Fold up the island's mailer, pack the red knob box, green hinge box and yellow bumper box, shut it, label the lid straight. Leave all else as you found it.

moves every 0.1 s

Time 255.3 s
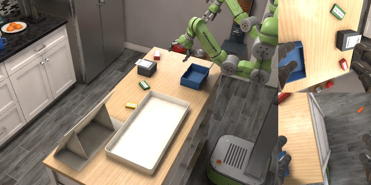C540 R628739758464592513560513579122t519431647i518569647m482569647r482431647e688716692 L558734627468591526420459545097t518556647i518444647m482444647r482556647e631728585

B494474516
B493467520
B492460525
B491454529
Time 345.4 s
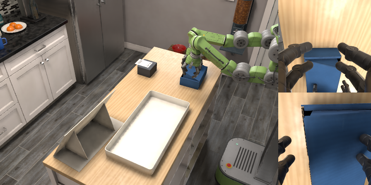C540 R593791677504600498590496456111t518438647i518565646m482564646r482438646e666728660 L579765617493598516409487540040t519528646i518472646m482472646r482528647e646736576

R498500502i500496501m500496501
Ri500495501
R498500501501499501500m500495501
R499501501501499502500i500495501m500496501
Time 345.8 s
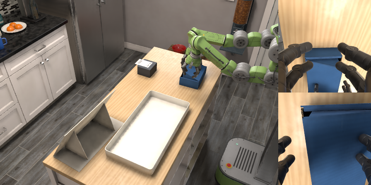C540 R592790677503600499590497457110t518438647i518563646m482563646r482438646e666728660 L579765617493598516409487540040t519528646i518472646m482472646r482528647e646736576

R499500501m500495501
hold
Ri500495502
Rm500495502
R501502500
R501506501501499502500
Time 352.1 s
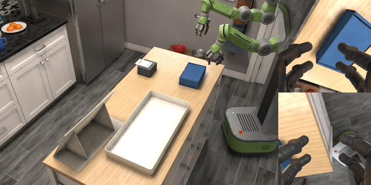C540 R619764751493600493568510572050t518467646i518533646m482533647r482467647e697724755 L624766651486598510402487487040t519528646i518472646m482472646r482528647e703736652

B503458554
B503454562
B504450568
B505445574
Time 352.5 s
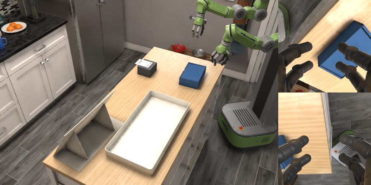C540 R610764745495600492555510583050t518467646i518533646m482533647r482467647e687724762 L632765648484598507405487470040t519528646i518472646m482472646r482528647e710736661

B506442578
B506439581
L500499502 B507437584
B507436586
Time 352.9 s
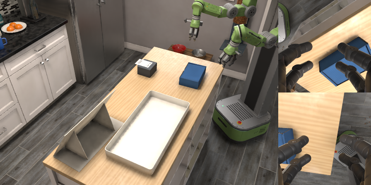C540 R601764734497600491534510594050t518467646i518533646m482533647r482467647e671724768 L645765645483598503415487449040t519528646i518472646m482472646r482528647e717736676

B507436586
B506437584
B506439582
B506442579
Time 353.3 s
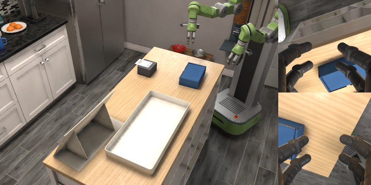C540 R594765721499600490510510599050t518467646i518533646m482533647r482467647e654724771 L658765645483598499430487430040t519528646i518472646m482472646r482528647e721736692

B505444575
B504448570
B504452563
B504458556
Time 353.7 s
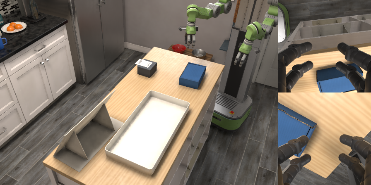C540 R590765708501600490490510599050t518467646i518533646m482533647r482467647e640724769 L669765647483598495446487417040t519528646i518472646m482472646r482528647e721736707

B503464548
B500468542
B498475530
B499483521
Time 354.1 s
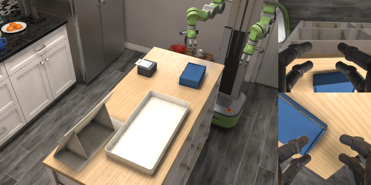C540 R590765699502600491478509597050t518467646i518533646m482533647r482467647e632724769 L675766648484599494456487411040t519528646i518472646m482472646r482528647e720736716

B500489514
B500492511
B498489514
B497482525
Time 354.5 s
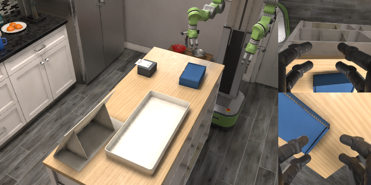C540 R592764696502600491474509596050t518467646i518533646m482533647r482467647e630724770 L679766648484598494459487410040t519528646i518472646m482472646r482528647e720736721

B494472539
B491464551
B490458559
L501500500 B491452568
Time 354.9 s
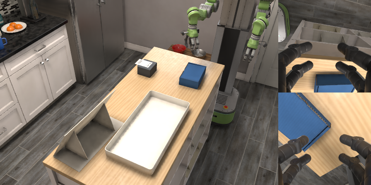C540 R592763696504599490462511592050t518467646i518533646m482533647r482467647e623724770 L685763660485598490471486405040t519528646i518472646m482472646r482528647e719736733

B491445580
R499504498 B490445580
B490447576
B491449572
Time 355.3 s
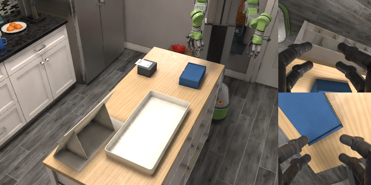C540 R599764689506599491442511581050t518467646i518533646m482533647r482467647e613724765 L697764674488598487493486401040t519528646i518472646m482472646r482528647e714736750

L507505492 B492453569
B496454560
R511495503 B498464543
B496476535
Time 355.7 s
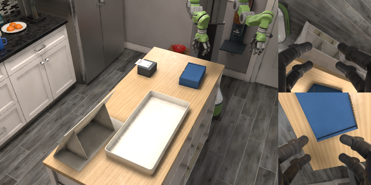C540 R608764681507600493429510570050t518467646i518533646m482533647r482467647e606723760 L708765684490598486511487402040t519528646i518472646m482472646r482528647e709736764

B495486525
hold
hold
hold
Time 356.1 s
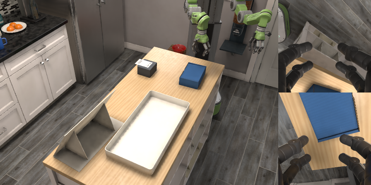C540 R608765680508599494426510567050t518467646i518533646m482533647r482467647e604724758 L707765687491599485515487402040t519528646i518472646m482472646r482528647e707736766

hold
hold
hold
hold
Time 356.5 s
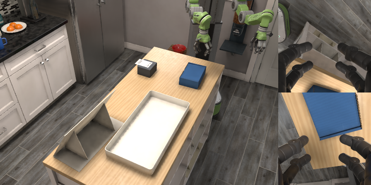C540 R610764680507600493426510566050t518467646i518533646m482533647r482467647e605724758 L709765688491598485515487402040t519528646i518472646m482472646r482528647e707736767

hold
hold
hold
hold
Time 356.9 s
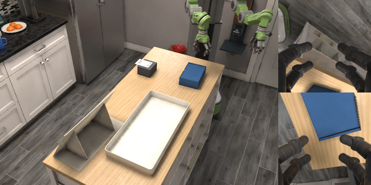C540 R609765680508600493426510567050t518467646i518533646m482533647r482467647e604724758 L708765687491599485515487402040t519528646i518472646m482472646r482528647e707736767

R501501502 L501502502
R500508502e500509499 L500508502e500509499
R499518501e500518499 L499517501e500517499
R499525501e500524499 L499524501e500524499
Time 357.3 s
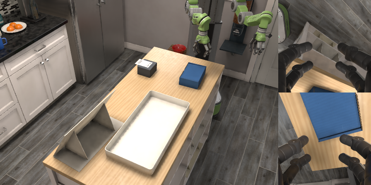C540 R609768680507600493426510566050t518467646i518533646m482533647r482467647e604727759 L709769688491598485515487402040t519528646i518472646m482472646r482528647e707739767

R500526500e500525499 L500526500e500525499
R500524501e500524499 L500524501e500524499
R500522501e500523499 L500522502e500523499
R500518502e500520498 L500518502e500521498
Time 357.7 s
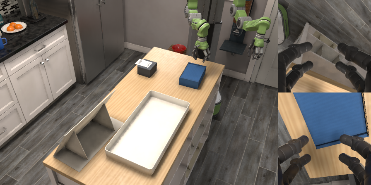C540 R609779680507600493426510566050t518467646i518533646m482533647r482467647e604737759 L708780687491599485515487402040t519528646i518472646m482472646r482528647e707750767

R500511502e500515498 L500511501e500514497
hold
L500500501
hold
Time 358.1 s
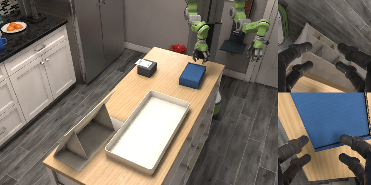C540 R609782680507600493426510566050t518467646i518533646m482533647r482467647e604741758 L708783687491598485515487402040t519528646i518472646m482472646r482528647e707753767

hold
hold
R478497505
R456494508e484500502
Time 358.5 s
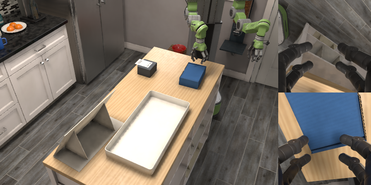C540 R604781681507600493426510567050t518467646i518533646m482533647r482467647e603741759 L709783687491598485515487402040t519528646i518472646m482472646r482528647e707753767

R445493510
R445493510
R445492509e480496499
R446493509e480496498
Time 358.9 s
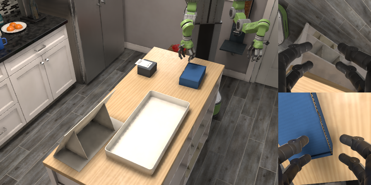C540 R581779684508599493426511566050t518467646i518533646m482533647r482467647e595740760 L708783688491598485515487402040t519528646i518472646m482472646r482528647e707754767

R447493509e479494497
R447493509
R446495510
R446495510
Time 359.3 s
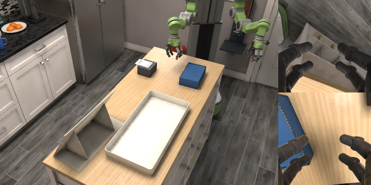C540 R558776688508599494426510566050t518467646i518533646m482533647r482467647e586737759 L708783687491598485515487402040t519528646i518472646m482472646r482528647e707753767

R446496510499498500500
R446497510498495498500
R446499510497494497500
R446500510497494498500
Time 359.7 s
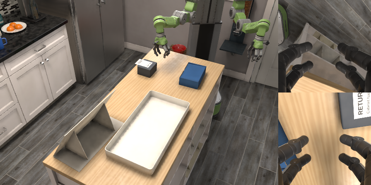C540 R536776691513599492422515561050t518467646i518533646m482533647r482467647e574732757 L708783687491598485515487402040t519528646i518472646m482472646r482528647e707753767

R446500510497495498500
R446500509497495498500
R446500509497494498500e461492493 Le500499499
R446501510497494498500e460490493
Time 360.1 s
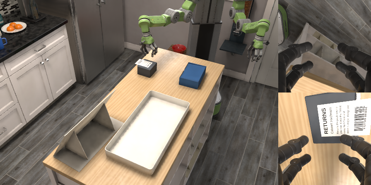C540 R513777695518598490418520554050t518467646i518533646m482533647r482467647e559727755 L708783687491598485515487402040t519528646i518472646m482472646r482528647e707753767

R447501510497495498500
R450500509497495498500
R469499506
R489498503498499501500
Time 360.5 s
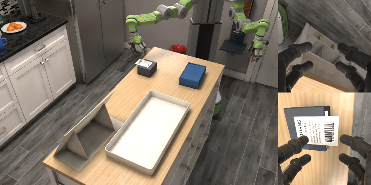C540 R496777698522597489416525549050t518467646i518533646m482533647r482467647e544719753 L708783687491599485515487402040t519528646i518472646m482472646r482528647e707753767

hold
hold
R502500500500500500500
R501500501
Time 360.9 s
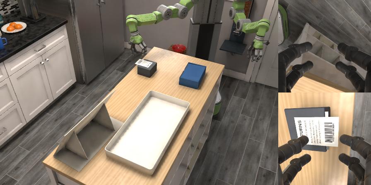C540 R496777697521597488416525548050t518467646i518533646m482533647r482467647e544719753 L709783687491599485515487402040t519528646i518472646m482472646r482528647e707753767

R500511499
R500530496
R501539495500499500500
R501533497
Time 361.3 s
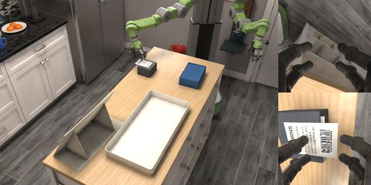C540 R496789696522597489416525548050t518467646i518533646m482533647r482467647e543724751 L708783687491599485515487402040t519528646i518472646m482472646r482528647e707753767

R503521498
R508512498
R512505496
R514501494
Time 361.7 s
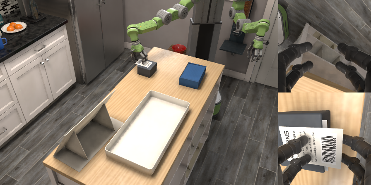C540 R498794694522597488416525547050t518467646i518533646m482533647r482467646e544728751 L708783688491599485515487402040t519528646i518472646m482472646r482528647e707753767

R513498495
R509494498
R505489499
R504486499
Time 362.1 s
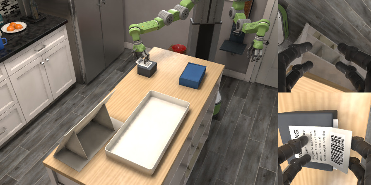C540 R501791692521597488415524548050t518467646i518533646m482533647r482467647e546729750 L708783687491599485515487402040t519528646i518472646m482472646r482528647e707753767

R504488500t500504500i500495500m500495500r500505500
hold
R501497502t500504500i500495500m500495500r500505500
R500499502t500504500i500495500m500495500r500505500
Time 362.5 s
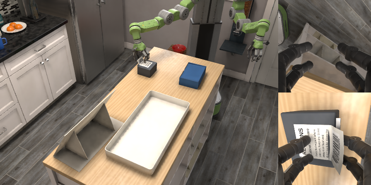C540 R502789692522597488415525547041t518471646i518528646m482528647r482472647e547728750 L708783687491599485515487402040t519528646i518472646m482472646r482528647e707753767

R499499502t500504500i500495500m500495500r500505500
R499499503t500504500i500495500m500495500r500505500
R499499503t500504500i500495500m500495500r500505500
Rt500504500i500495500m500495500r500505500
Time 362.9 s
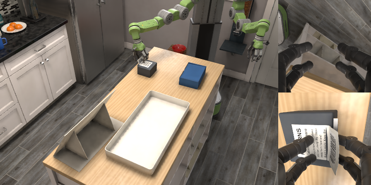C540 R501789693522597488415525547030t518476646i518522646m482522647r482478647e546728750 L708783687491599485515487402040t519528646i518472646m482472646r482528647e707753767

R500498502t500504500i500495500m500495500r500505500
R500498503t500504500i500495500m500495500r500505500
R499499503t500504500i500495500m500495500r500505500
Rt500504500i500495500m500495500r500505500
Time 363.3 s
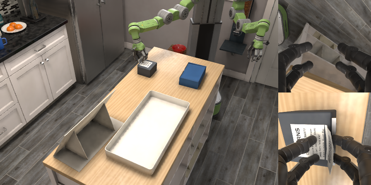C540 R500789693522597488415525547020t518481646i518516647m482517647r482483647e546727751 L708783687491599485515487402040t519528646i518472646m482472646r482528647e707753767

R499499502t500504500i500495500m500495500r500505500
Rt500504500i500495500m500495500r500505500
R499498503t500504500i500495500m500495500r500505500
Rt500504500i500495500m500495500r500505500
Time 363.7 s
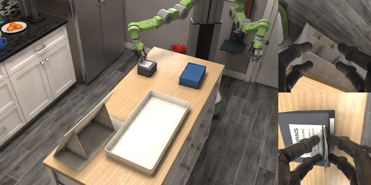C540 R499789693522597488415525547009t518486646i518511647m482511647r482489647e545727751 L708783687491599485515487402040t519528646i518472646m482472646r482528647e707753767

R500499503t500504500i500495500m500495500r500505500
R500499502t500504500i500495500m500495500r500505500
R500499502t500504500i500495500m500495500r500505500
Rt500504500r500501500
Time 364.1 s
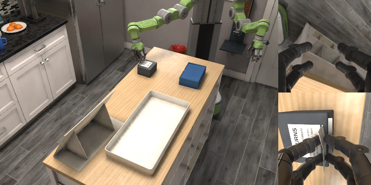C540 R499789694522597488415525547000t518490646i518506647m482507647r482493648e545727751 L708783687491599485515487402040t519528646i518472646m482472646r482528647e707753767

Rt500504500
Rt500503499i500494498m500493497r500507497
Rt500508496i500485492m500485492r500518492
Rt500514492i500477486m500476486r500526486
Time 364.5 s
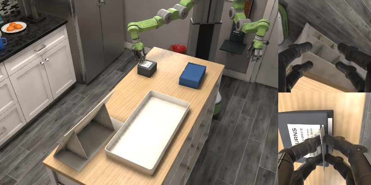C540 R499789694522597488416525548000t518492646i518504647m482505647r482494647e545727751 L708783687491599485515487402040t519528646i518472646m482472646r482528647e707753767

Rt500515491i500475485m500475485r500527484
Ri500476486r500526485
hold
R502497502t500514493r500525486
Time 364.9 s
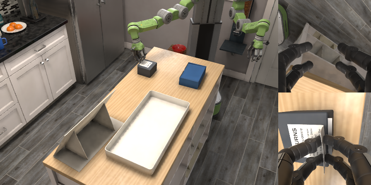C540 R499789694522597488416525548000t518493645i518504646m482505646r482494647e545727751 L708783687491599485515487402040t519528646i518472646m482472646r482528647e707753767

hold
hold
hold
hold
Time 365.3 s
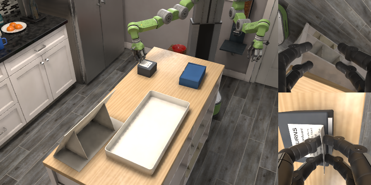C540 R499789694522597488416525548000t518493645i518504646m482505646r482494647e545727751 L708783687491599485515487402040t519528646i518472646m482472646r482528647e707753767

R503491501
R504484501
R506480500
R507481499
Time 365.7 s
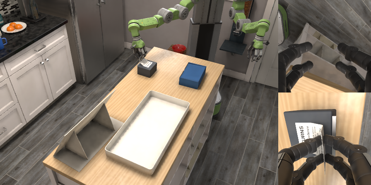C540 R500783693522597488416525548000t518493646i518504646m482505646r482494647e546725751 L708783687491599485515487402040t519528646i518472646m482472646r482528647e707753767

R508479498
R510479497
R511478496
R511477496500500500500
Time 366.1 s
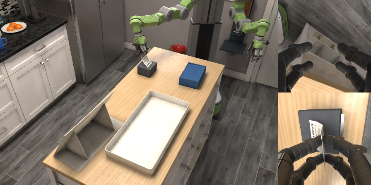C540 R504775691521597488415524547000t518493646i518504646m482505646r482494647e548722750 L708783687491599485515487402040t519528646i518472646m482472646r482528647e707753767

R509474496
R509472497e503489496 Le500499499
R515473496
R525479495501499501500
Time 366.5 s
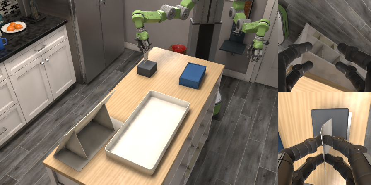C540 R508764689521597488415524548000t518493646i518504646m482505646r482494647e550717749 L708783687491599485515487402040t519528646i518472646m482472646r482528647e707753767

R538488492
R548496489501499502500
R554500488502499502500
R555500487502499502500
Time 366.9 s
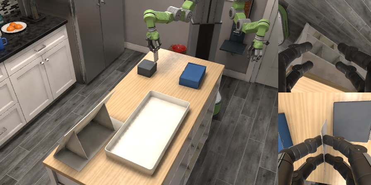C540 R528762684518598490414520547000t518493646i518504646m482505646r482494647e562721749 L708783687491599485515487402040t519528646i518472646m482472646r482528647e707753767

R555500487502499502500
R555501488502499502500
R555501488501498501500
R555500488501498501500
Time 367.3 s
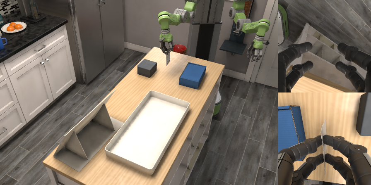C540 R550763679515599492413517545000t518493646i518504646m482505646r482494647e575725749 L708783687491599485515487402040t519528646i518472646m482472646r482528647e707753767

R555500488502499502500
R554500487502499502500e527499495
R554500487501499502500e525499495
R553499488501499502500e524501493
